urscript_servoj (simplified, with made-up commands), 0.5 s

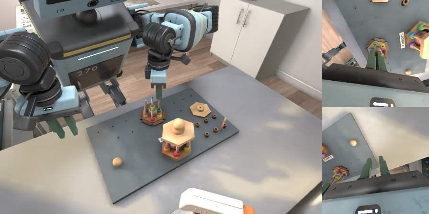R joints 149 47 -91 106 -70 101 -100, 487 -226 166, 0 0 -100, -34 -94 0, 21. L joints 141 27 -88 106 105 -95 129, 471 83 115, 0 0 -100, 77 -64 0, 5. Torso joints 269. Base. Camera 850 -210 531, -56 44 -71, 62 79 1
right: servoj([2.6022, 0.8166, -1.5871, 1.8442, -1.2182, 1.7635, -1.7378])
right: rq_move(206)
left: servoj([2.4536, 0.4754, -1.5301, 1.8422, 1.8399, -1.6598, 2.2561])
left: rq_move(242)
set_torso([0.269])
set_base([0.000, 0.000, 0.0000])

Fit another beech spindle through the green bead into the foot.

right: servoj([2.5997, 0.8170, -1.5884, 1.8452, -1.2198, 1.7613, -1.7378])
left: servoj([2.4190, 0.4829, -1.5537, 1.8658, 1.8004, -1.6277, 2.2638])
left: rq_move(255)
set_torso([0.270])
set_base([0.000, 0.000, 0.0001])
